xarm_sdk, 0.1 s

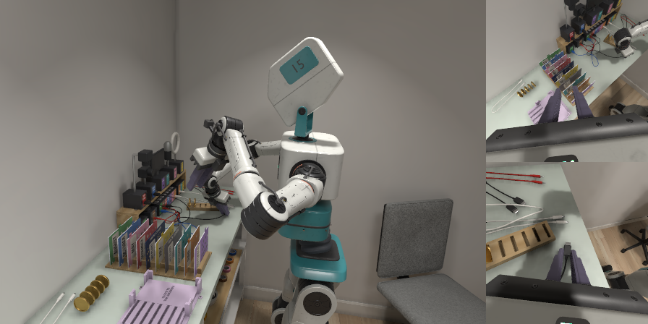R 403 -329 23, -23 -53 -82, -92 40 0, 18. L 408 212 370, 47 -33 -82, -57 -82 0, 30. Base. Camera 128 1218 767, 12 -95 -29, -99 -14 5
right.set_servo_cartesian([403.3, -328.6, 22.7, -179.8, -35.1, -113.9])
right.set_gripper_position(118)
left.set_servo_cartesian([408.4, 212.3, 369.6, -179.9, -35.0, -35.0])
left.set_gripper_position(200)
base.move(0.0, 0.0, 0.0)

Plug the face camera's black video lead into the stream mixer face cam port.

right.set_servo_cartesian([406.5, -326.5, 45.9, -180.0, -34.1, -110.9])
right.set_gripper_position(0)
left.set_servo_cartesian([408.3, 212.4, 369.7, -179.9, -35.0, -35.0])
